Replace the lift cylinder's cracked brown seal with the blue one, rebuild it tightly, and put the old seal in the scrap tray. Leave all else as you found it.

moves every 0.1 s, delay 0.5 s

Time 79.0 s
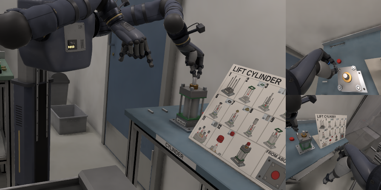C515 R499547512514597522585500447072t515488623i515606624m506544574r490540566l479539560e421524456 L558562556514598485427500432001t515465624i517443626m507455563r490457556l478458551e531501623

L502512521499536500500e489518552
L503515520499536500500e487520547
L502524519500534500500e487519540
L502534517500530500500e490519527
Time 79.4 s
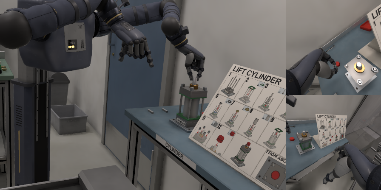C515 R499546513514597522585500447072t515488623i515606624m506544574r490540566l479539560e421525456 L558566566504598480402500479001t515465624i517443626m507455563r490457556l478458551e531503646

L502543511500519501500e497518511
L502549505500508501500e503518499
L500551501e506519493
L500548500e506520492
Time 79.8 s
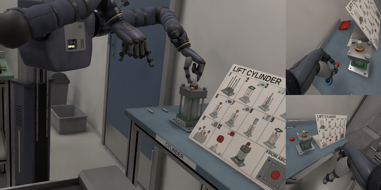C515 R499546513514597522585500447072t515488623i515606624m506544574r490540566l479539560e421524456 L559574576492598481408500539001t515465624i517443626m507455563r490457556l478458551e525512673

L500535500e505514492
L500520500t504484495
L500510500
L499506500
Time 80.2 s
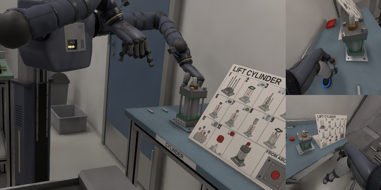C515 R499546513514597522585500447072t515488623i515606624m506544574r490540566l479539560e421524456 L559592579488598483416499555001t515465624i517443626m507455563r490457556l478458551e524518675

hold
L500500500
hold
hold
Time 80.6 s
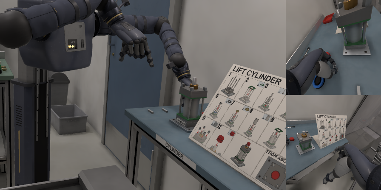C515 R499546513514597522585500447072t515488623i515606624m506544574r490540566l479539560e421524456 L559605579488598483416499554002t517465624i517443626m507455563r490457556l478458551e526525672

Lt501488496i501512496
Lt500496499i500504499
Lt500501500i500499500
Lt500502500i500498500
Lt500503500i500497500
